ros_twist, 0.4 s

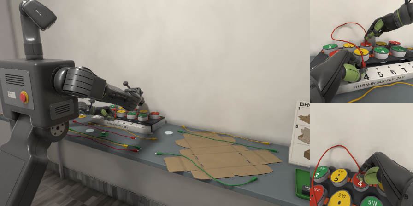R 724 45 915, 17 63 -76, 98 -10 14, 0, tips 15 40 125, 16 58 125, 6 44 74, -10 41 66, -21 39 59. L 579 101 845, 30 -65 -70, -95 -11 -30, 0, tips 25 -46 121, 15 -63 126, 6 -45 63, -10 -43 56, -22 -41 51. Base. Camera -524 -866 1339, 83 49 -26, 51 -86 0

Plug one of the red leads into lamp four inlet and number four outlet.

right_twist: {linear: {x: 0.000, y: 0.000, z: -0.001}, angular: {x: 0.00, y: 0.00, z: 0.00}}
right_gripper: {position: 0.000}
right_thumb: {thumb_x: 0.001, thumb_y: 0.007, thumb_z: -0.001}
right_index: {index_x: 0.002, index_y: -0.006, index_z: 0.001}
right_middle: {middle_x: 0.000, middle_y: 0.000, middle_z: -0.013}
right_ring: {ring_x: 0.000, ring_y: 0.000, ring_z: -0.013}
right_little: {little_x: 0.000, little_y: 0.003, little_z: -0.011}
left_twist: {linear: {x: 0.000, y: 0.000, z: 0.000}, angular: {x: 0.00, y: 0.00, z: 0.00}}
left_gripper: {position: 0.000}
left_thumb: {thumb_x: 0.003, thumb_y: -0.003, thumb_z: 0.000}
left_index: {index_x: 0.001, index_y: 0.000, index_z: 0.003}
left_middle: {middle_x: 0.000, middle_y: 0.000, middle_z: 0.000}
left_ring: {ring_x: 0.000, ring_y: 0.000, ring_z: 0.000}
left_little: {little_x: 0.000, little_y: 0.000, little_z: 0.000}
cmd_vel: {linear: {x: 0.000, y: 0.000}, angular: {z: 0.000}}
